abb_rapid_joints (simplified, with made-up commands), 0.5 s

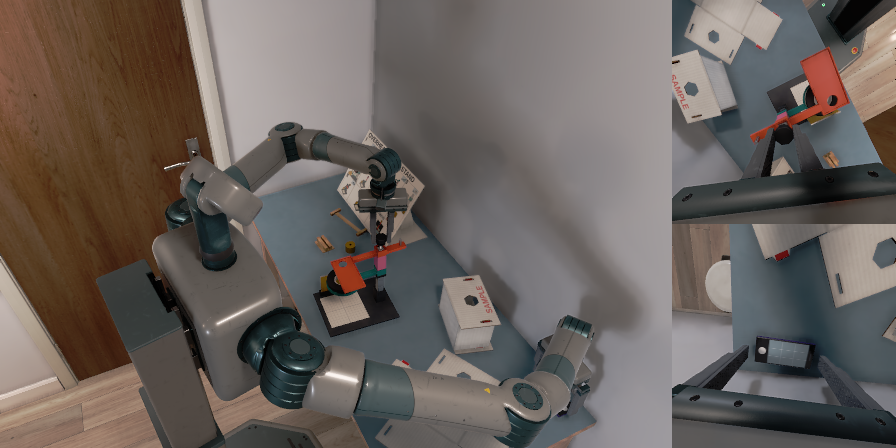R joints 72 41 -87 61 -101 71 -147, 746 -416 42, 10 -2 -99, 21 98 0, 128. L joints 87 32 -79 110 89 -100 134, 565 125 275, 1 0 -100, -84 54 -1, 32. Torso joints 738. Base. Camera -147 -739 1317, 41 63 -66, 83 -56 -2
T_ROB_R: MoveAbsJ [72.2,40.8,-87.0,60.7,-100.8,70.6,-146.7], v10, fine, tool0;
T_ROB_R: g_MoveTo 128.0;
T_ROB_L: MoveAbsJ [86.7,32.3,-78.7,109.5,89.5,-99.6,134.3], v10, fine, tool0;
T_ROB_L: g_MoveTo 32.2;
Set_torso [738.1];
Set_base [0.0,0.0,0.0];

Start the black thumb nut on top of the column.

T_ROB_L: MoveAbsJ [85.2,32.5,-79.4,109.8,87.8,-98.6,134.1], v40, fine, tool0;
T_ROB_L: g_MoveTo 22.4;
